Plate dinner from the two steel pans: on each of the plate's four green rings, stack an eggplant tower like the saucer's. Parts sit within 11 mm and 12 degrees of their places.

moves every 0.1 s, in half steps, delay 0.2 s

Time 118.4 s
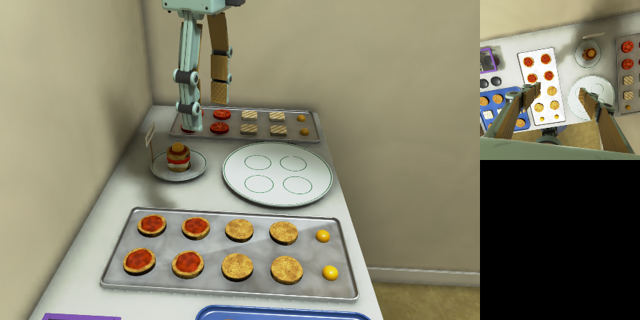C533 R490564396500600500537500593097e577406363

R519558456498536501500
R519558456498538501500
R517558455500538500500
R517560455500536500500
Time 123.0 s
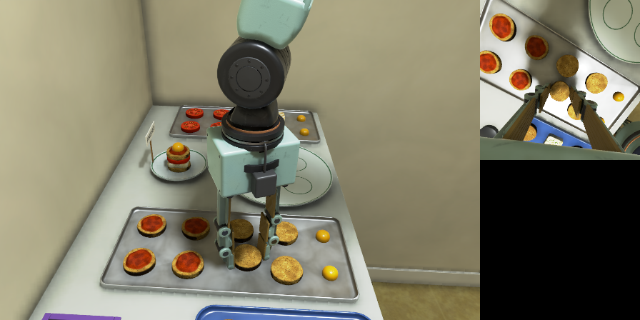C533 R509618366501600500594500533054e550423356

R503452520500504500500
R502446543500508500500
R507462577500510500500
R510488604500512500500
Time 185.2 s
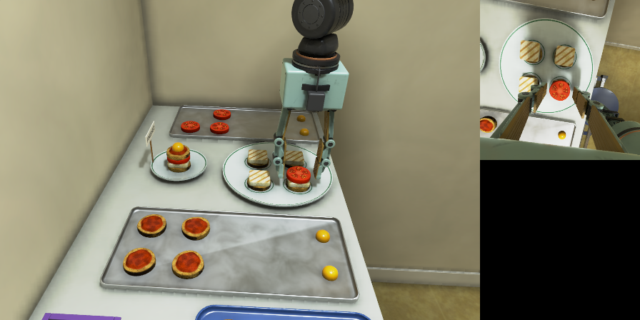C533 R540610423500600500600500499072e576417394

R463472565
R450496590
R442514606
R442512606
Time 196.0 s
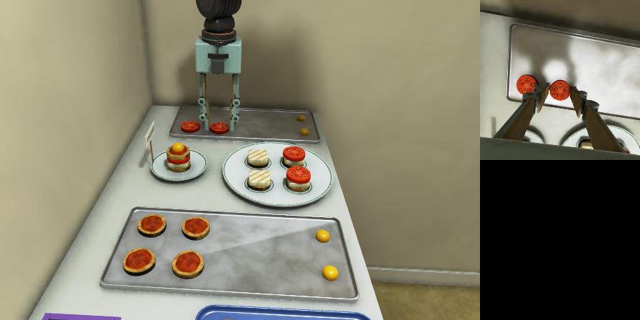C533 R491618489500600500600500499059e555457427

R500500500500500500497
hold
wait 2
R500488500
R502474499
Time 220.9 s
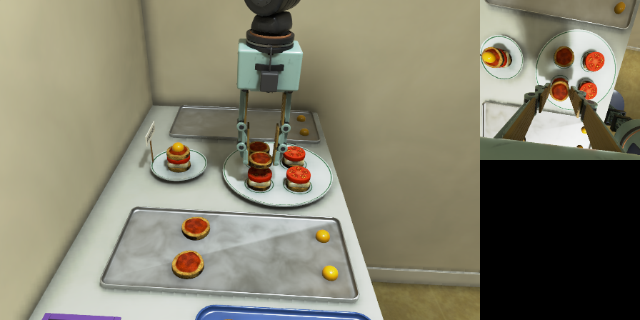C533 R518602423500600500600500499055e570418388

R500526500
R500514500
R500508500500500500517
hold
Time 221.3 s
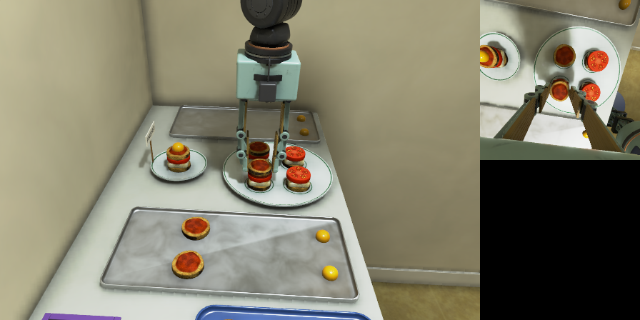C533 R518607423500600500600500499055e567421390

hold
hold
R500500500
hold
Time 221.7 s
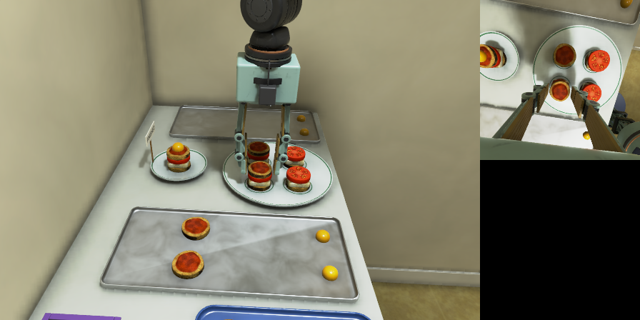C533 R518609423500600500600500499069e566422390

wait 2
R500488500
R499476498
R488460484
R473456468
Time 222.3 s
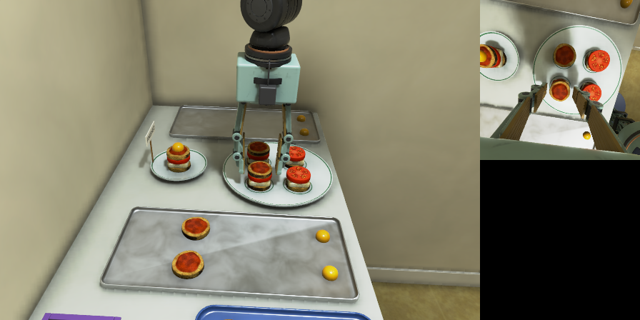C533 R518608423500600500600500499072e567421390

R450472440
R433496420
R423518410
R425526409
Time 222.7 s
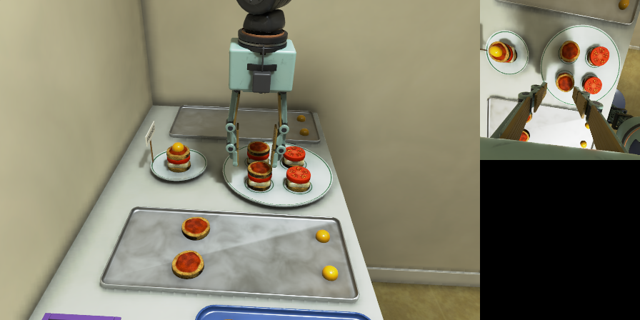C533 R513600416500600500600500499072e568417383

R429532411
R428538414
R434538422
R445534433
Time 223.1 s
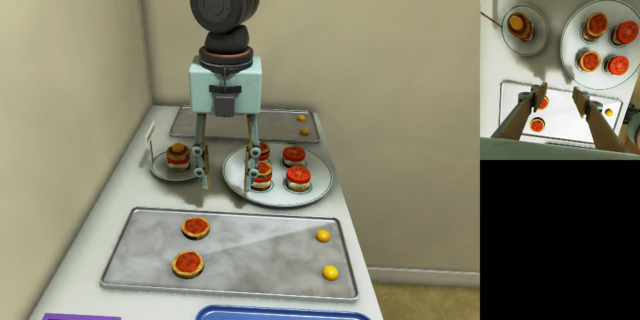C533 R499604400501600501600499499072e556422372

R461528454
R478522474
R490512490
hold
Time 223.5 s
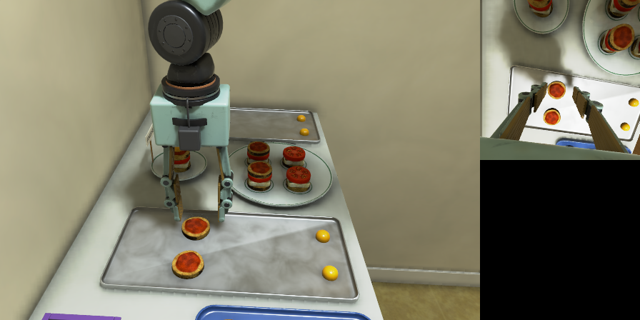C533 R486612384502600501600498499072e546428365

hold
hold
R500512503
R500522503
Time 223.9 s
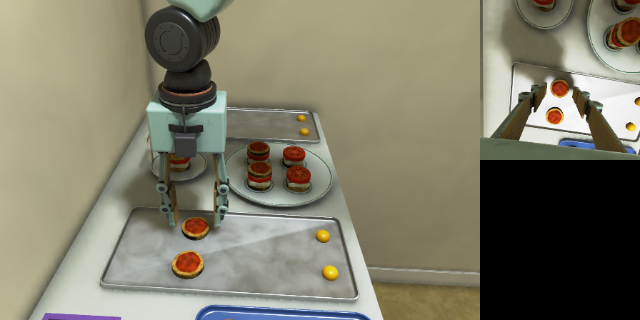C533 R484613383501600500600499499072e545429365

R500528503
R500520500
R500510500
hold
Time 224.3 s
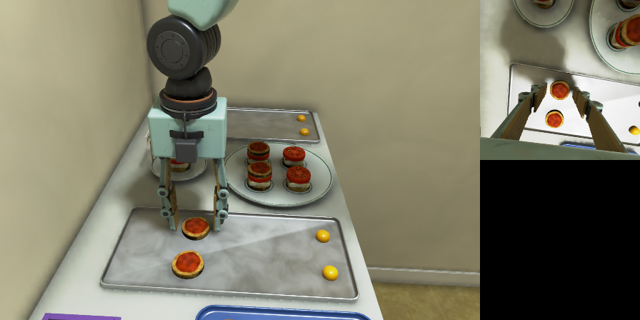C533 R484617384501600500600499499072e543432366

hold
R500498500501500502481
hold
R500500500
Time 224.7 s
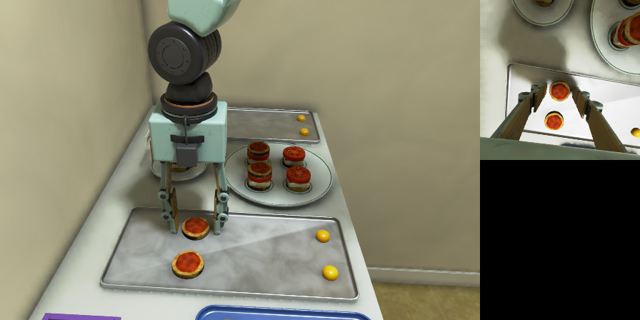C533 R484618384500600500600500499072e542432366

hold
hold
hold
hold
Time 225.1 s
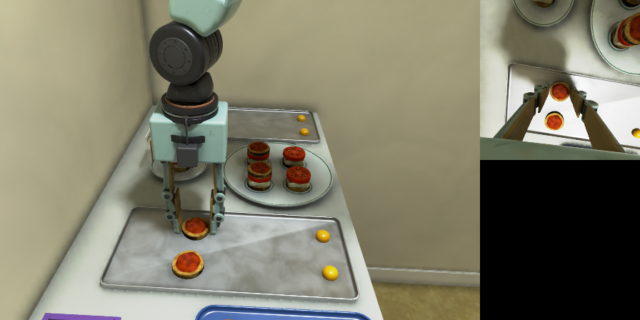C533 R484618384500600500600500499057e543432366

hold
R500486500
R502468503
R517444512
R536436525
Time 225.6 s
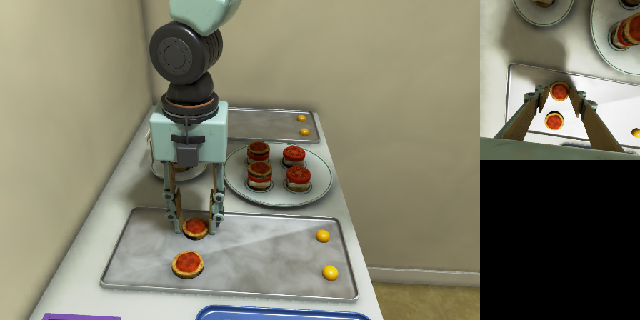C533 R484618384500600500600500499055e543432366

R563446545
R584464560
R595476567
R597476567
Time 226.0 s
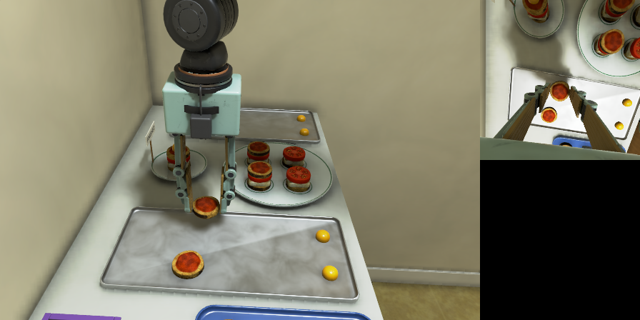C533 R491606389499600501600501499055e554423367

R597482567
R597492570
R599498569
R597500570
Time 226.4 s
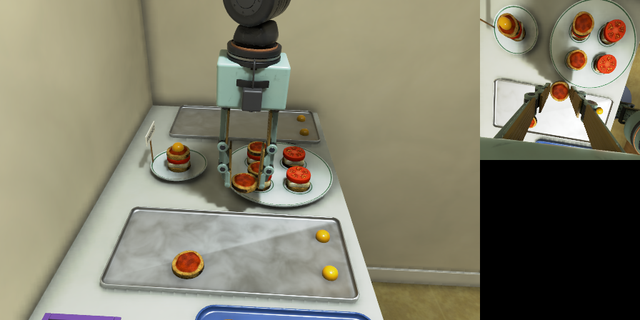C533 R511601402498600500600502499055e567415375

R593502565
R585502561
R565506544
R541508529
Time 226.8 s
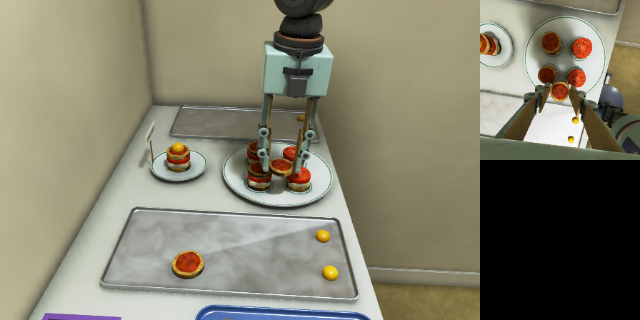C533 R531601416498600499600502499055e578412385

R518508514
hold
hold
hold
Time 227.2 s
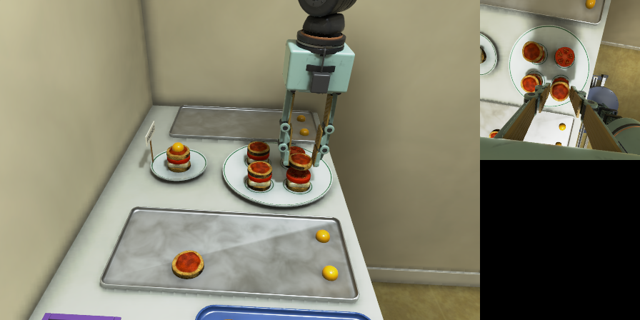C533 R541602422498600500600501499055e583412390

R500514500
R500526500
R500532500
R500526500
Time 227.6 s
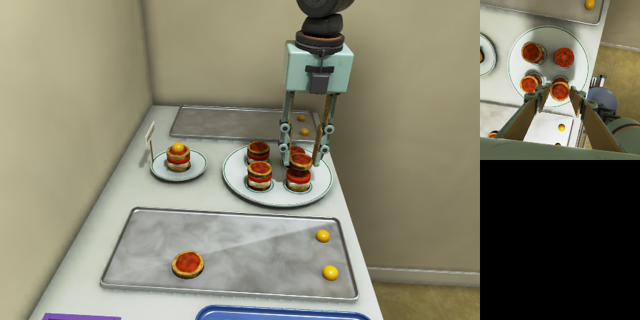C533 R541603423500600500600500499055e582412390

R500516500
R500508500500500500517
hold
hold
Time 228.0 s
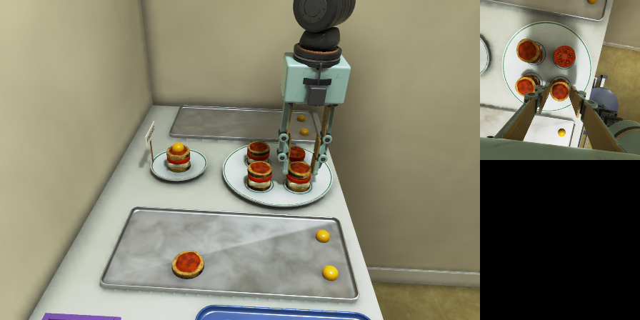C533 R540608423500600500600500499055e578416393

hold
R500500500
hold
hold
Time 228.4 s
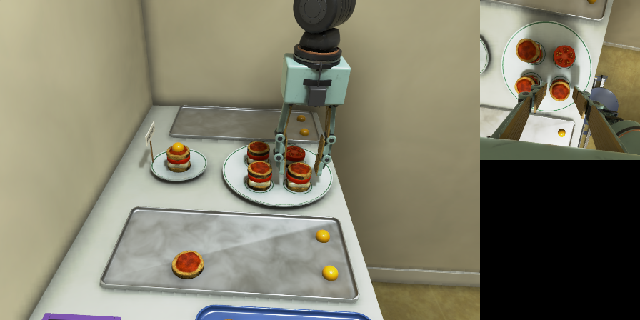C533 R541609423500600500600500499072e578416393

hold
R500484500
R496466495
R476456475
R453462450
R433482427
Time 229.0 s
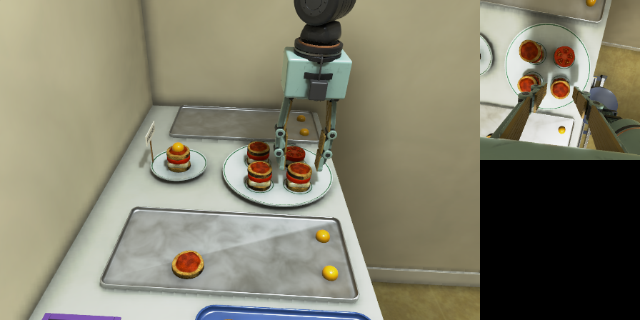C533 R540604422500600500600500499072e580414391

R425498416
R420510413
R419514411
R420516410
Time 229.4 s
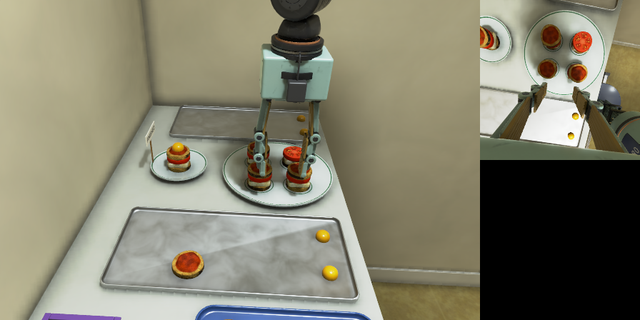C533 R526601407501600501600499499072e575412380

R419522411
R419522411
R422522411
R422522411
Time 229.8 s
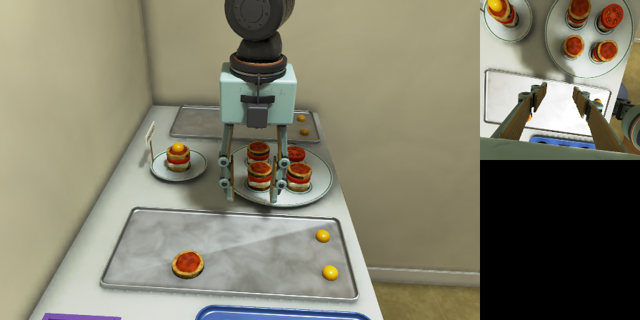C533 R510604389501600502600499499072e564416369

R420524413
R423524413
R426524421
R445524439
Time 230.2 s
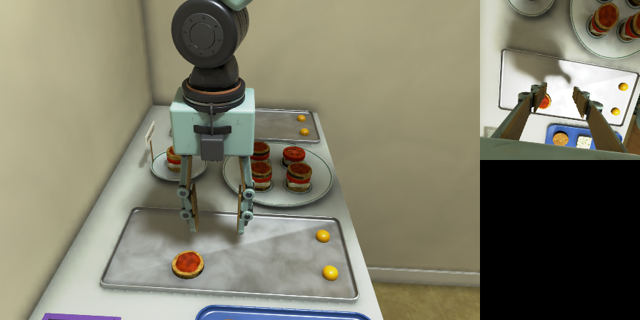C533 R494608372501600502600499499072e552421358

R464522462
R485514484
R495506494
hold
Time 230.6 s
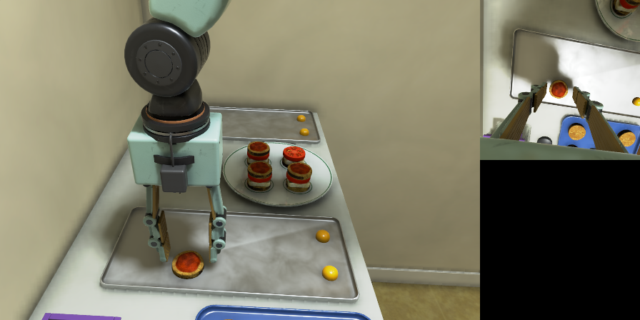C533 R483613361501600501600499499072e544427350

hold
R498514501
R498524501
R500528500
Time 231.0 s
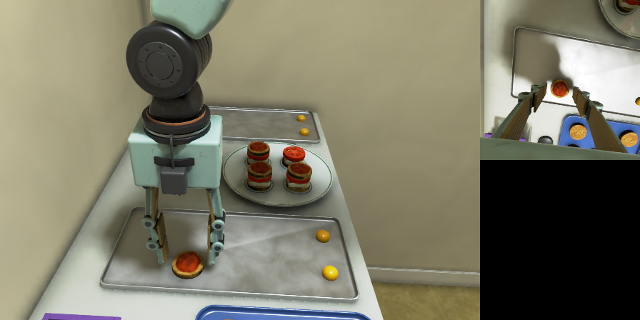C533 R483613360500600500600500499072e544428350

R503520500
hold
R500506500
R500500500
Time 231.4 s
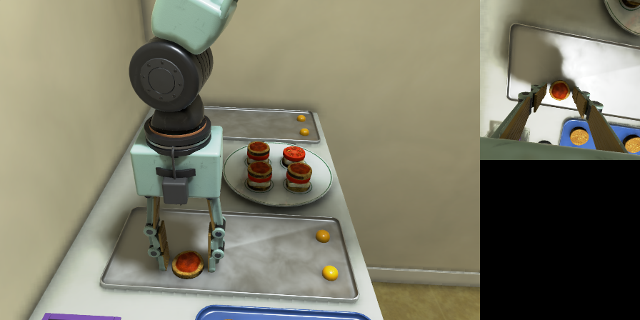C533 R483618360500600500600500499072e541430351

R500500500500500500481
hold
hold
hold
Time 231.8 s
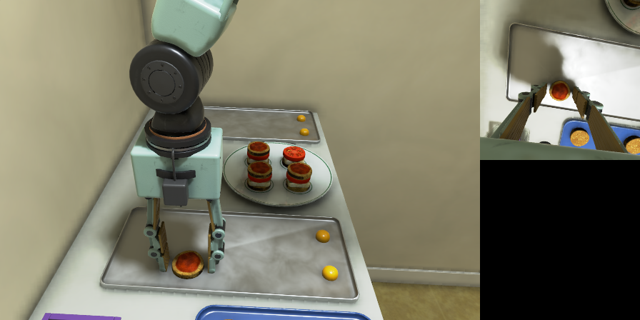C533 R483618361500600500600500499072e541431351

hold
hold
hold
hold
R499488498
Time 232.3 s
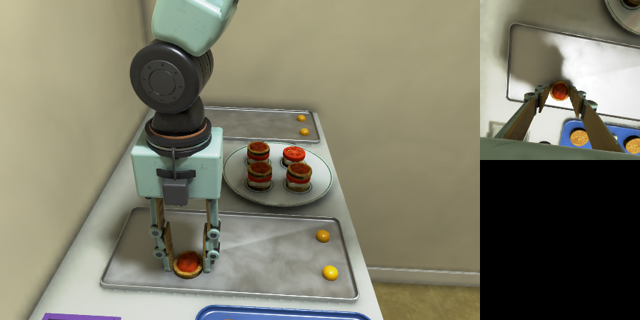C533 R483618361500600500600500499055e541431351

R501472502
R508450514
R520438530
R539448559
R556468583
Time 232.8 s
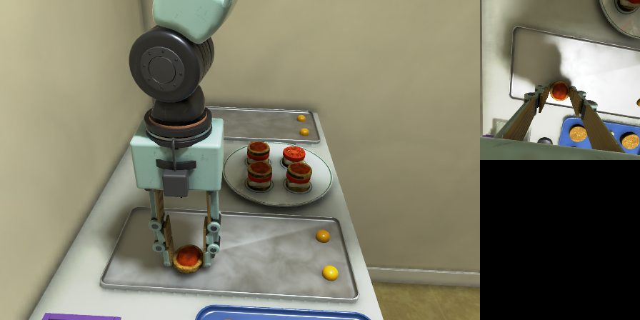C533 R484613361500600500600500499055e544427351

R564486599499500498500
R567484600
R567484600
R567486600
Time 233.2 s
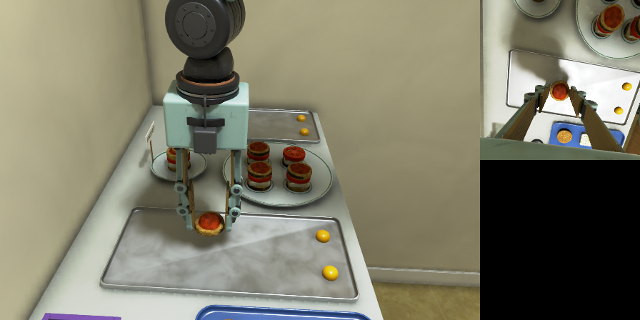C533 R494605376499600499600501499055e555420360

R565486601
R567488600
R567494600
R565498601
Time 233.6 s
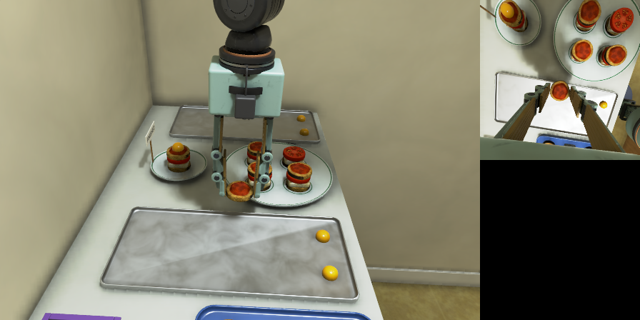C533 R506602394499600499600501499055e564416373

R565500601
R568500601
R568500601
R565500601
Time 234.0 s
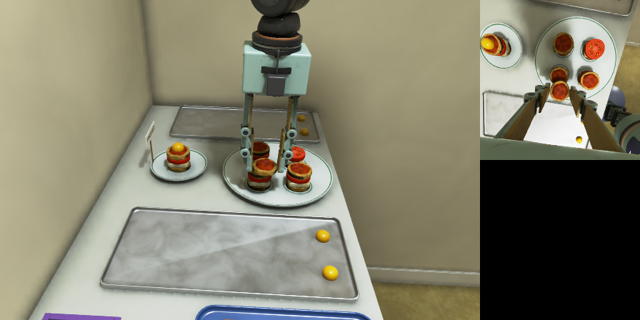C533 R521601417499600498600501499055e573415385

R559502593
R554504582
R540506560
R526508538
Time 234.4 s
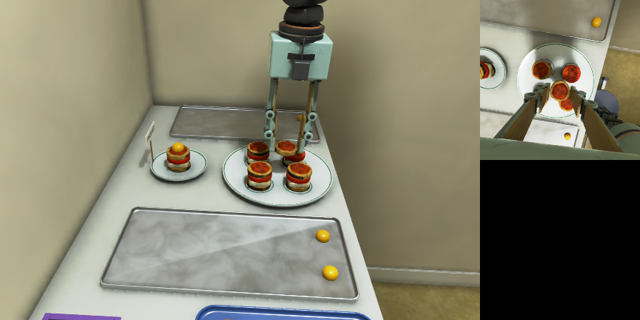C533 R535601437499600498600501499055e582416397

R510506517
hold
hold
hold
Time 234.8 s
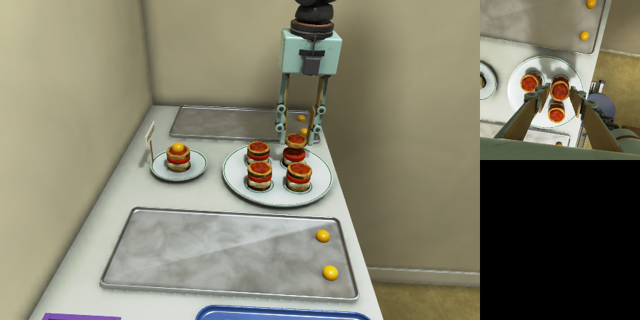C533 R541602445499600499600501499055e585417403

R500514500
R500528500
R500534500
R500526500
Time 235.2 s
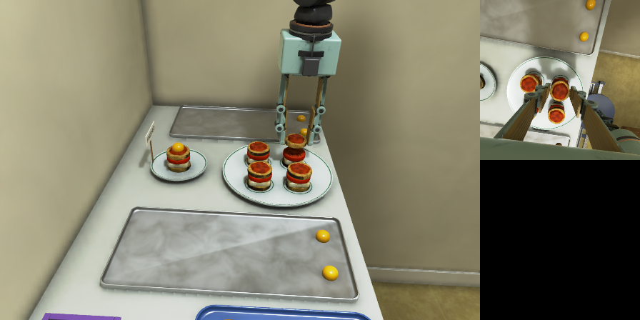C533 R541603445500600500600500499055e584417402

R500514500
R500508500500500500517
hold
hold
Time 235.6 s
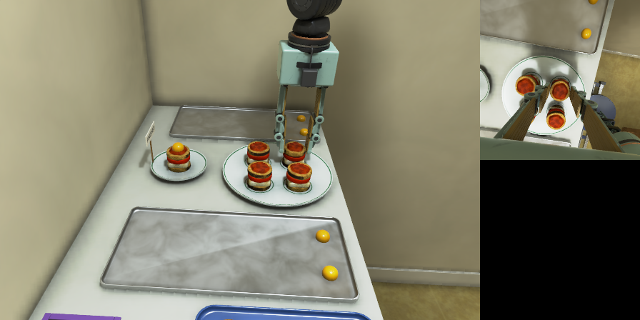C533 R541608445500600500600500499055e581420405

hold
hold
hold
hold
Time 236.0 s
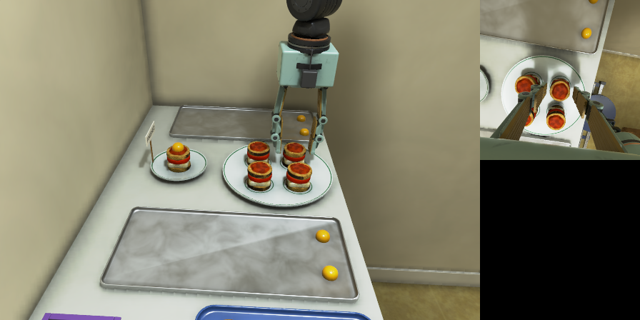C533 R541609445500600500600500499072e581421405

hold
R501486502
R502472506500500500465
R509458528
R518460554
R528478584500500500500
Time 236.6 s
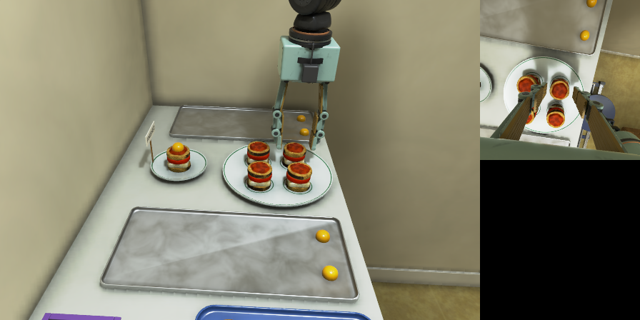C533 R541605446500600500600500499072e582419404

R534500602
R535526611
R536538608
R532548601
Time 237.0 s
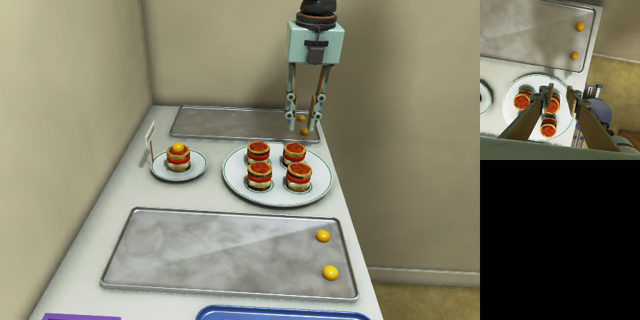C533 R547602464500600499600500499037e589419410

R528548589
R522540563
R513530540
R505516516
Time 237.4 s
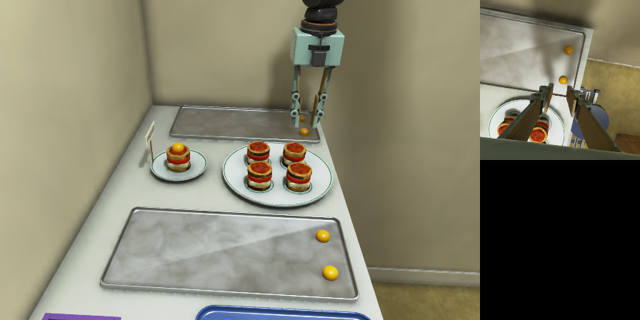C533 R553609481500600498600500499037e591429426

hold
hold
R500500500
R498502501
